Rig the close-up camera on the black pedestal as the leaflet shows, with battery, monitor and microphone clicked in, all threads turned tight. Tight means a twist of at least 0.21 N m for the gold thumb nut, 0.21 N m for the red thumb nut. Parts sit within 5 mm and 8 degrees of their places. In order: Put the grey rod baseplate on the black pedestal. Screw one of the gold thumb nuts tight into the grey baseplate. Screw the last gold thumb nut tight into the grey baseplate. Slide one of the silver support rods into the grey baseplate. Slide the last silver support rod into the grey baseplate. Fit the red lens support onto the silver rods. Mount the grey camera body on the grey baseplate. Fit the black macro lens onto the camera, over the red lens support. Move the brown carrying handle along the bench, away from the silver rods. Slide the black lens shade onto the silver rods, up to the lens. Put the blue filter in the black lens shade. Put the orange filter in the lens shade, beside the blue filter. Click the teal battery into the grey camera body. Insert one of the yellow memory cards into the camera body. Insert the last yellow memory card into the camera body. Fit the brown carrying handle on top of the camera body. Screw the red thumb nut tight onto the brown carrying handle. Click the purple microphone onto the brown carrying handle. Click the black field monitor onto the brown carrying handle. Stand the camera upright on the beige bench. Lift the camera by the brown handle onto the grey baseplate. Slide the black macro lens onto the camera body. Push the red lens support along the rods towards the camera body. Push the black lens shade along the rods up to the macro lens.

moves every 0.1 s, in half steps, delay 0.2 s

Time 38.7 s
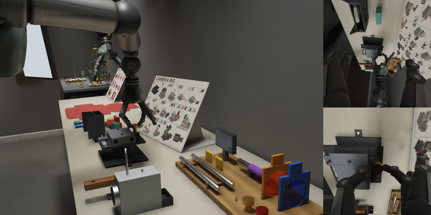C512 R473578537499600500590501543023t500479645i523589640m500519646r477578645e478483468 L447533590516588456594500534126t500576645i523426647m500426647r477426647e360452613

R498498496500500500500
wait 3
R499498495t500508498m500487496
R500498493500490500500t500502499m500496499
R499498495500454500500t500499500m500501500e496474514
R499500495500414500500
R499498495500398500500t500499500e492462516
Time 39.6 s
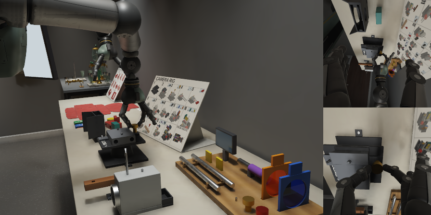C512 R473578537499600500586501550024t500479645i523589640m500520646r477578645e478480468 L447533590516588456594500534126t500576645i523426647m500426647r477426647e360452613

R498498496502396501500t500499500m500500499
R498498499502396501500t500496500m500502500
R498498499502394501500
R499496497500394500500m500502500
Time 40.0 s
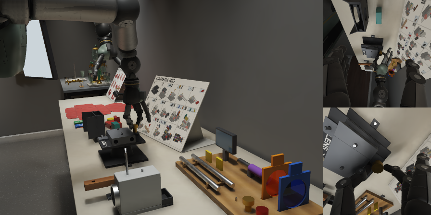C512 R473578536499600499528501596027t500477645i523589640m500522646r477578645e477473470 L447533590516588456594500534126t500576645i523426647m500426647r477426647e360452613

R498498496500394500500i500506496r500510495
R499498497502396501500t500499500i500507495m500501500r500514492e492484509
R499498497502394501500i500507495r500516490e498498503
R499498497502394501500i500506495r500513491e495506504
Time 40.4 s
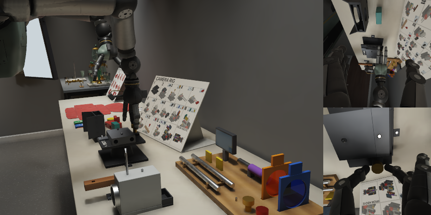C512 R473578536499600499450500587032t500474645i523591638m500524646r477582643e475468472 L447533590516588456594500534126t500576645i523426647m500426647r477426647e360452613

R499498497500392500500i500505496r500510493e500506504
R499500495500394500500r500507495e497502505
R498500496502394501500i500506494r500506496e498500503
R498498499502396501500i500504496e498506503
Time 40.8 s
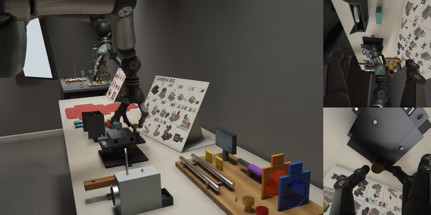C512 R474578536499600499403499524033t500474645i523597634m500524646r477598633e475468472 L447533590516588456594500534126t500576645i523426647m500426647r477426647e360452613

R499498497500402500500i500504497e500504504
R498498496500438500500
R499496497500480500500r500502498
R498498496
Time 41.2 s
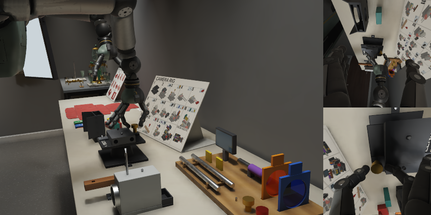C512 R474578536498600499413498451033t500474645i523601631m500524646r477601631e475468472 L447533590516588456594500534126t500576645i523426647m500426647r477426647e360452613

R498498496501500498500
hold
R499498497
Rt500502500m500499500r500502498
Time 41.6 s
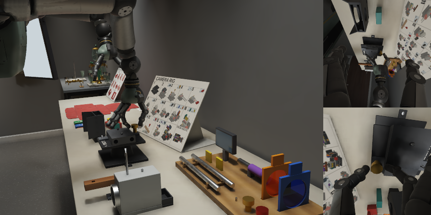C512 R473578536499600499414499449033t500474645i523603629m500524646r477601631e475467472 L447533590516588456594500534126t500576645i523426647m500426647r477426647e360452613

Rt500505500m500496500
hold
R498498496500502500500t500505500m500496500r500502498
Rt500501500m500496500
Rt500504499i500499501m500495499r500501499
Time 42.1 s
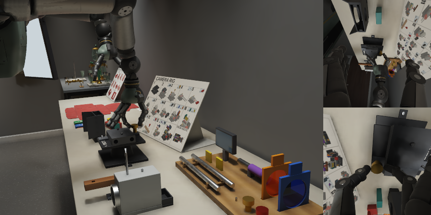C512 R474578536499600499414499449027t500477645i523603629m500521646r477601631e475467472 L447533590516588456594500534126t500576645i523426647m500426647r477426647e360452613

R498500496500508500500t500509497i500494505m500488496r500499501
R498500496500546500500t500513496m500484494r500495504
R498498496500586500500i500494505r500493505
R498498496500602500500t500513495i500494505m500484494r500493505
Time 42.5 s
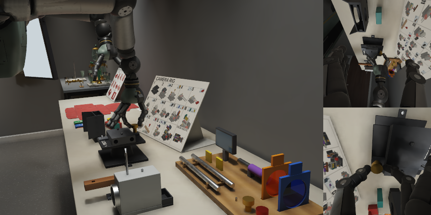C512 R473578536499600499410499456024t500478645i523600631m500519646r477599632e476469472 L447533590516588456594500534126t500576645i523426647m500426647r477426647e360452613

R498498496500606500500i500494505r500493505
R498498496498604499500i500493505r500493504
R498498496498606499500t500512496i500494504r500493504e497522501
R498498496500606500500r500494503e499506502
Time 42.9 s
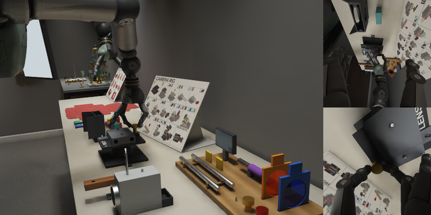C512 R473578536498600499408499540023t500479645i523592638m500519646r477590639e477477469 L447533590516588456594500534126t500576645i523426647m500426647r477426647e360452613

R498498496500604500500i500496502r500493503e498498503
R498498496498606499500i500496502r500494503e495504504
R498498496498604499500i500496502r500494503e495504504
R498498496498604499500i500495503m500483494e494500506
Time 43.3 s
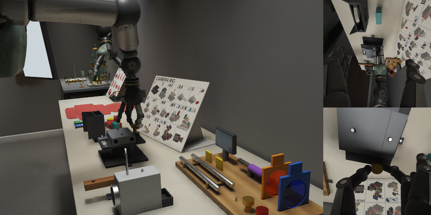C512 R473578537498600499457500590023t500479645i523587641m500519646r477582643e477478469 L447533590516588456594500534126t500576645i523426647m500426647r477426647e360452613

R498498496498606499500e495504504
R498498496499606497500e496504502
R499496495501606498500e501506503
R499498495500608500500
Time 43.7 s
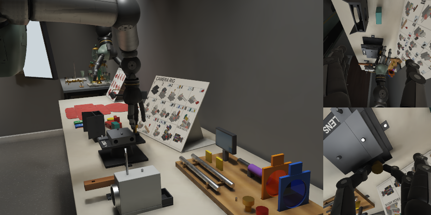C512 R473578537498600499533501594023t500479645i523582644m500520646r477578645e477478469 L447533590516588456594500534126t500576645i523426647m500426647r477426647e360452613

R499498495500598500500
R499498495498560499500
R499498495498522499500
R498496496500504500500
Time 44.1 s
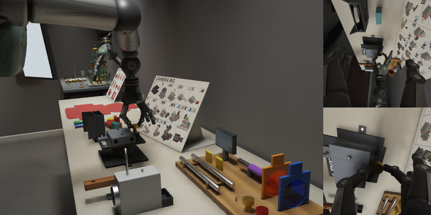C512 R473578537499600500588501547023t500480645i523581644m500520646r477578645e478482468 L447533590516588456594500534126t500576645i523426647m500426647r477426647e360451613

hold
R499498495t500508497m500487495
Rt500503499m500495499
R499498495500490500500t500499500m500500501
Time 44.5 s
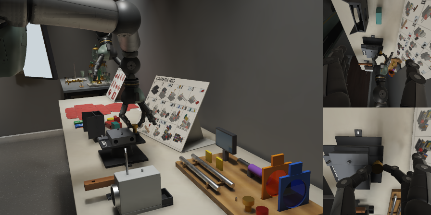C512 R473578537499600500590501543023t500480645i523581644m500520646r477578645e478482468 L447533590516588456594500534126t500576645i523426647m500426647r477426647e360452613

R499498495500452500500m500501500
R498498496500414500500t500499500e495474509
R498498499502398501500t500498500m500500499
R498496499502392501500t500496500m500501499
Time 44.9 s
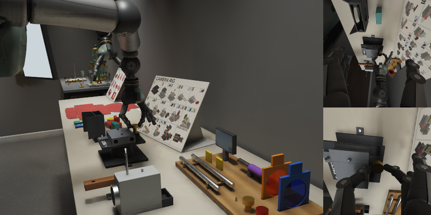C512 R473578536499600499578501563026t500479645i523581644m500522647r477578645e478480468 L447533590516588456594500534126t500576645i523426647m500426647r477426647e360452613

R499498497500392500500m500503500e490468513
R499498497500394500500
R499496497502394501500t500498500i500507496m500501500r500508496
R499498497502394501500i500512493r500515491e490470513
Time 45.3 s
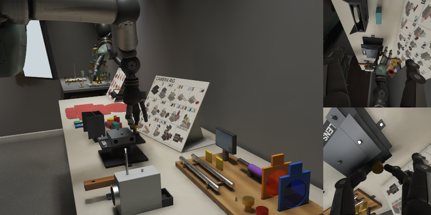C512 R473578536499600499508501600031t500475645i523581644m500524646r477578645e477473470 L447533590516588456594500534126t500576645i523426647m500426647r477426647e360452613

R499498497500394500500i500515490r500519488e492478514
R498498496500394500500t500499500i500513490r500516490
R498498496502392501500i500508493r500511492e494494506
R499498497502394501500i500507494r500506495e500510500
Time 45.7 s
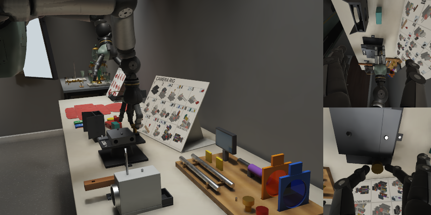C512 R473578536499600499434500575033t500474645i523594637m500525646r477593636e475467472 L447533590516588456594500534126t500576645i523426647m500426647r477426647e360452613

R499498497502396501500r500503497e500512500
R499500497500394500500i500506495r500502498e496504507
R499498497500396500500i500506495e496500507
R498498496500402500500i500504496e497502505
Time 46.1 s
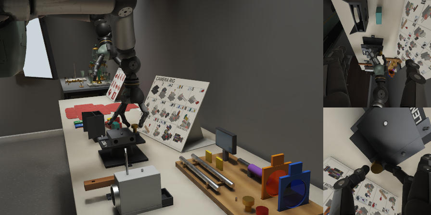C512 R473578536498600499400498494033t500474645i523598633m500525646r477602630e475468472 L447533590516588456594500534126t500576645i523426647m500426647r477426647e360452613

R498498496500438500500i500503497
R498498496500480500500e498506503
hold
hold
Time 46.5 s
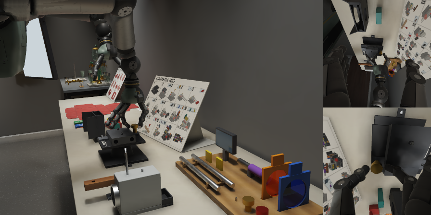C512 R473578536499600499414498449033t500474645i523602630m500525646r477602629e475468472 L447533590516588456594500534126t500576645i523426647m500426647r477426647e360452613

Rt500502500m500499500
Rt500505500m500496500
hold
Rt500505500m500496500
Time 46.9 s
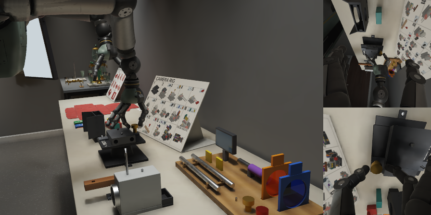C512 R473578536499600499414498449031t500475645i523602629m500524646r477602629e475468472 L447533590516588456594500534126t500576645i523426647m500426647r477426647e360452613

R499498497500502500500t500499500m500496500
R499498497500510500500t500502499i500499501m500497499
R498498496500546500500t500507498i500496504m500491497r500497502
R498498496501584498500t500512496i500494505m500486495r500495504
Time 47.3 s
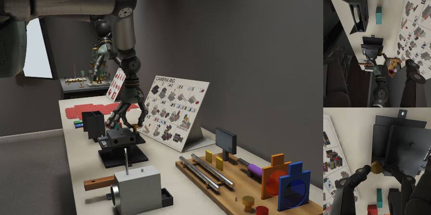C512 R473578536498600499412498452026t500476645i523602629m500520646r477602629e475468472 L447533590516588456594500534126t500576645i523426647m500426647r477426647e360452613

R499498497501604498500t500512496i500494505m500485495r500494505
R499498497500608500500t500513496i500494505m500484494r500494505
R498498496498604499500t500512496i500494505r500494505
R498498496498604499500i500493505r500493504e497516505
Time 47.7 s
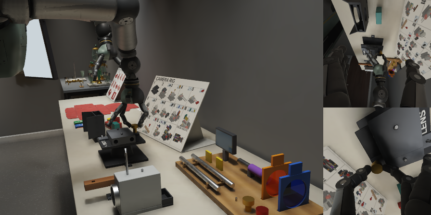C512 R473578536498600500402499521023t500479644i523596634m500519646r477596634e477476469 L447533590516588456594500534126t500576645i523426647m500426647r477426647e360452613

R498498496500606500500r500493504e499506502
R498498496500606500500r500493504e498500503
R499498495498606499500i500496502r500494503e495496509
R499498495498604499500i500495503r500495503e496502507
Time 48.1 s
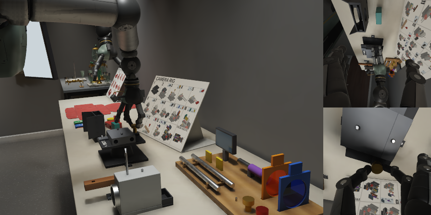C512 R473578537498600500447499585023t500479644i523589640m500519646r477588639e478478469 L447533590516588456594500534126t500576645i523426647m500426647r477426647e360452613

R499498495498606499500i500495503r500495503e496502502
R499498495498606499500i500495503e496506502
R499498495498606499500r500496502e496504502
R499498495500606500500i500498501r500496502
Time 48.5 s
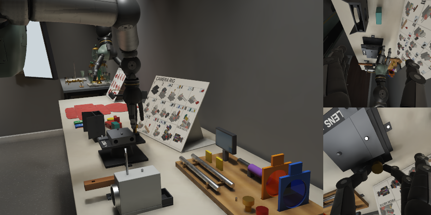C512 R473578537498600499524501597023t500479644i523584643m500519646r477582642e477478469 L447533590516588456594500534126t500576645i523426647m500426647r477426647e360452613

R499498495498606499500e497520498
R499498495498598499500
R499498495498562499500
hold
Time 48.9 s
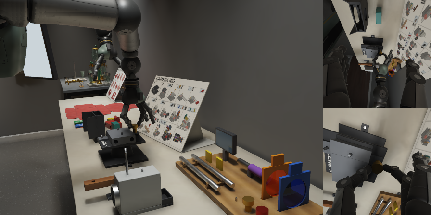C512 R473578537499600499585502552023t500479644i523582644m500519646r477579644e478482468 L447533590516588456594500534126t500576645i523426647m500426647r477426647e360451613

R497498493500502500500
hold
hold
R498498496500500500500
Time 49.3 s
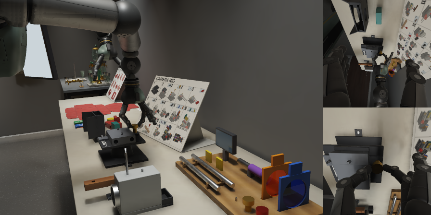C512 R473578537499600500590501543023t500480644i523582644m500520646r477579644e478483468 L447533590516588456594500534126t500576645i523426647m500426647r477426647e360451613

hold
hold
hold
R499498497500500500500
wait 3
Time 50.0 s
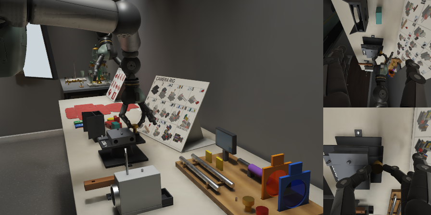C512 R473578537499600500590501543022t500479644i523582644m500519646r477579644e477483468 L447533590516588456594500534126t500576645i523426647m500426647r477426647e360451613

R498498496t500510497i500499500r500499501
R499498495500498500500t500505499m500492498
R497498493500490500500t500499500i500501500m500499500r500500499
R497498493500454500500i500501500m500501500r500500499
R499498495500414500500
R498498496501396503500t500499500m500500499r500501500
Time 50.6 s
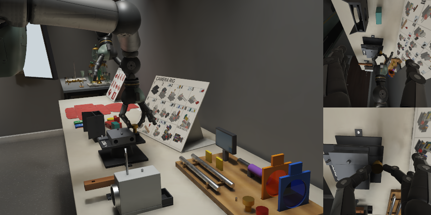C512 R473578537499600500587501550025t500479645i523582644m500521646r477578645e478482468 L447533590516588456594500534126t500576645i523426647m500426647r477426647e360451613

R498498496501392503500t500498500m500501500e494468517
R498498499502394501500t500497500m500501500
R498496499503392499500m500501500
R498498496500396500500t500497500i500504498r500504498
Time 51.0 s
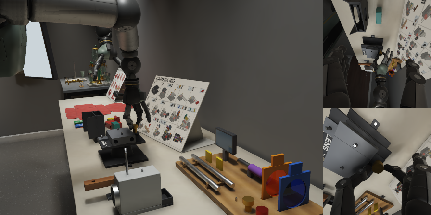C512 R473578536498600499517501599029t500477645i523582644m500523646r477579644e477475470 L447533590516588456594500534126t500576645i523426647m500426647r477426647e360451613

R499498497500394500500i500510493m500501500r500514493e489468519
R499498497502394501500i500514490r500517490
R499498497502396501500t500499500i500513491m500501500r500515490e495482509
R499498497502396501500i500511491r500511492e498502503
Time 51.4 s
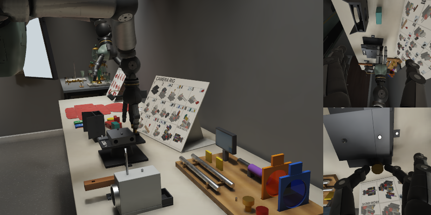C512 R473578536499600499449500586032t500474645i523588640m500524646r477587641e475468472 L447533590516588456594500534126t500576645i523426647m500426647r477426647e360452613

R499498497500394500500i500507494r500508494e500508504
R500498496500394500500e497504505
R499498497502392501500i500502498r500502498e498500503
R497498498502394501500i500502498e501500503
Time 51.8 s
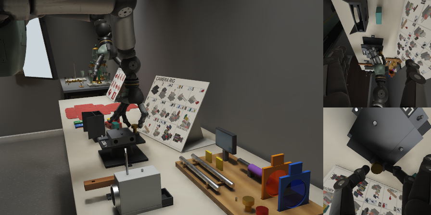C512 R473578536499600499403499523033t500474645i523598633m500525646r477601630e475468472 L447533590516588456594500534126t500576645i523426647m500426647r477426647e360451613

R498498496502400501500i500505496
R499498497500438500500r500503498
R499498497501480498500
Rr500502498
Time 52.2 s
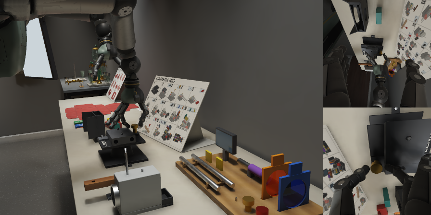C512 R473578536498600499413498452033t500474645i523598633m500525646r477600632e475466473 L447533590516588456594500534126t500576645i523426647m500426647r477426647e360451613

Ri500502498
Rt500501500m500499500
Rt500505500m500496500
hold
R497498498500502500500t500505500m500496500
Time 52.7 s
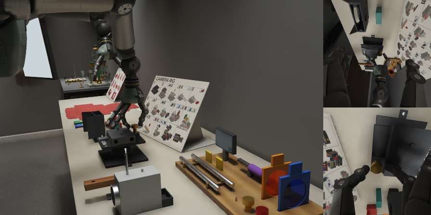C512 R473578536499600499414499449031t500475645i523601631m500524646r477603629e475466472 L447533590516588456594500534126t500576645i523426647m500426647r477426647e360451613

Rt500499500m500496500
Rt500502499i500502498m500497499
R498498496500508500500t500507498i500499500m500491497r500496504
R498498496500546500500t500512496i500496503m500485494r500494505
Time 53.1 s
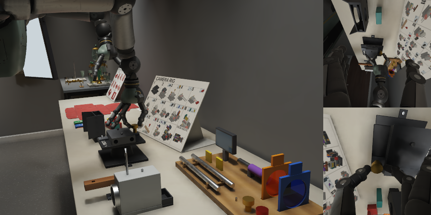C512 R473578536499600499414499449026t500476645i523600631m500520646r477603629e475466473 L447533590516588456594500534126t500576645i523426647m500426647r477426647e360451613

R499498497500586500500t500513496i500494505r500494505
R498498496500602500500t500513496i500495504m500485495r500494505
R498498496498602499500i500496502r500494505
R498498496498604499500i500497502r500493505
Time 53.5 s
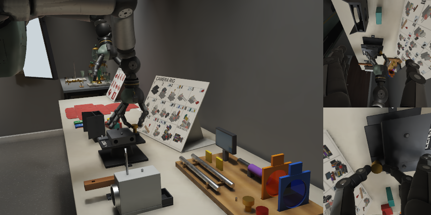C512 R473578536499600499400499491023t500478645i523593637m500519646r477597634e477472470 L447533590516588456594500534126t500576645i523426647m500426647r477426647e360451613

R498498496500604500500r500494504
R499498495500608500500i500494503m500484494e501516498
R498498496498604499500t500511496i500495503r500495503e494504506
R498498496498606499500e495502509
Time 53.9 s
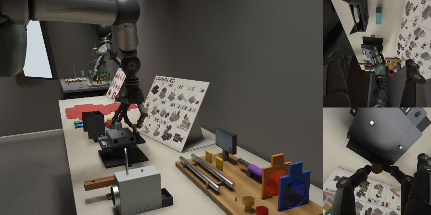C512 R473578537498600500424499565023t500479645i523590639m500519646r477590639e477478469 L447533590516588456594500534126t500576645i523426647m500426647r477426647e360452613

R498498496500606500500i500495502r500495503e498498503
R498498496501604498500e499498502
R498498496498604499500e495502504
R498498496498608499500i500496502r500498501e494500506
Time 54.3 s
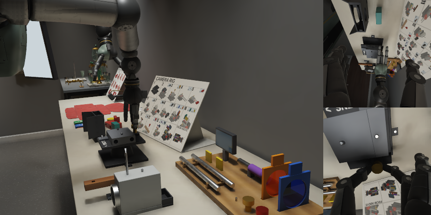C512 R473578537498600500493500600023t500479645i523583643m500519646r477585642e478477469 L447533590516588456594500534126t500576645i523426647m500426647r477426647e360451613

R498498496498606499500e495506504
R499498495498606499500
R499498495500598500500e499522502
R497498493500562500500r500498501
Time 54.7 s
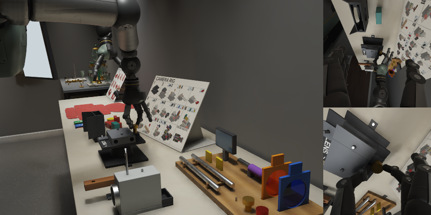C512 R473578537499600499567501574023t500479644i523579645m500519646r477583643e477479469 L447533590516588456594500534126t500576645i523426647m500426647r477426647e360452613

R497498493500522500500
hold
hold
R498498496500500500500
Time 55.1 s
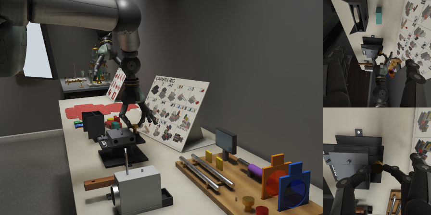C512 R473578537499600500590501544023t500480644i523578645m500520646r477581644e478481468 L447533590516588456594500534126t500576645i523426647m500426647r477426647e360451613

hold
hold
hold
R498498496500500500500
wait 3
Rt500507498m500488496
R499498495499490502500t500502499m500496499
R499498495499452502500t500499500m500501500
R499498495500414500500
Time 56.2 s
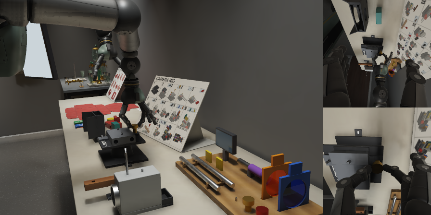C512 R473578537499600500589501545023t500479645i523578645m500520646r477581644e478481468 L447533590516588456594500534126t500576645i523426647m500426647r477426647e360451613

R498498496502398501500t500499500
R497496498502396501500t500498500m500500499e493468515
R498496499502394501500t500497500m500502500
R499498497502392501500t500497500
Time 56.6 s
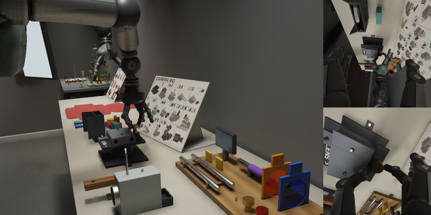C512 R473578536498600499546501589027t500478645i523578645m500522646r477581644e477475469 L447533590516588456594500534126t500576645i523426647m500426647r477426647e360451613

R499498497502394501500t500497500i500503499r500503499e489468514
R499498497501394498500i500513493r500512493
R499498497501392498500t500498500i500515491r500512493e494484510
R499498497502394501500i500514492e495502504
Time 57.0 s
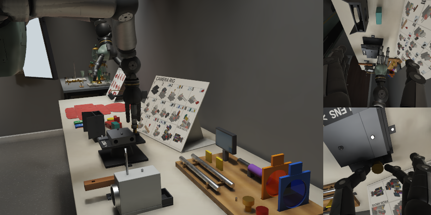C512 R473578536498600499468500595031t500475645i523580645m500524646r477584643e475468472 L447533590516588456594500534126t500576645i523426647m500426647r477426647e360451613

R499498495501394503500i500513491m500501500r500510492e499504502
R500498496500396500500i500510492r500510492e497502505
R499498497500394500500e496504507
R497498498502392501500i500503497r500506494e498504503
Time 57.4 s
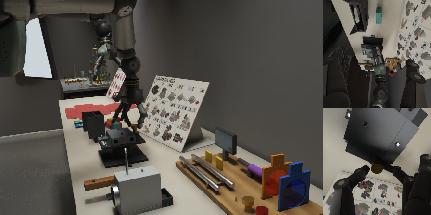C512 R473578536498600499409499543033t500474645i523597634m500524646r477595636e475467472 L447533590516588456594500534126t500576645i523426647m500426647r477426647e360451613

R497498498502394501500r500503497e502506501
R499498497503402499500r500502498
R499500497500440500500r500504496
R499498497500478500500r500504496
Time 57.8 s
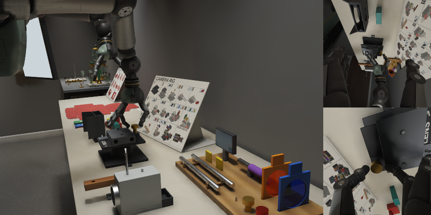C512 R473578536498600499407498464034t500474645i523599633m500525646r477600632e475467472 L447533590516588456594500534126t500576645i523426647m500426647r477426647e360451613

Rr500503497
Re503508499
hold
R498498496500500500500r500503498
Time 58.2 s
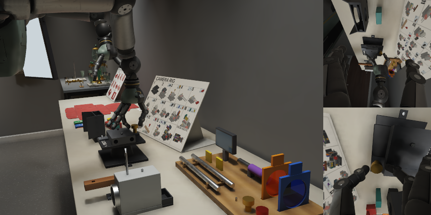C512 R473578536498600499415498448034t500474645i523599632m500525646r477600632e475467472 L447533590516588456594500534126t500576645i523426647m500426647r477426647e360451613

Rt500501500m500499500r500503497
Rt500504500m500496500
hold
R499498497500502500500t500504500m500496500
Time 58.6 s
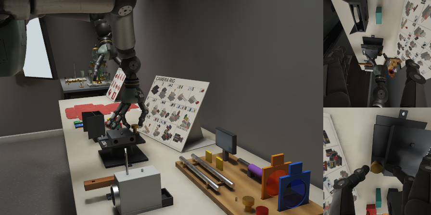C512 R473578536498600499415498448033t500474645i523599632m500525646r477601631e475467472 L447533590516588456594500534126t500576645i523426647m500426647r477426647e360451613

Rt500499500m500496500
R498498496500502500500t500501500m500499500
R498498496500508500500t500505499i500502498m500493498r500498502
R498498496500546500500t500510497i500499501m500486495r500494505
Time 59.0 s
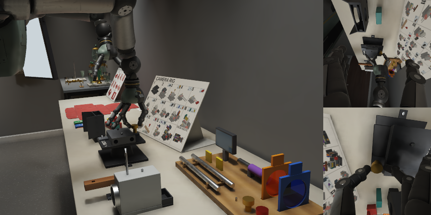C512 R473578536498600499414498449027t500476645i523599632m500520646r477602629e475467472 L447533590516588456594500534126t500576645i523426647m500426647r477426647e360451613

R499498497500586500500t500512496i500495504m500484494
R499498497499602497500t500513496i500494505m500484494r500494505
R499498497499604497500i500494505r500494505
R499498495500606500500i500495504r500493505
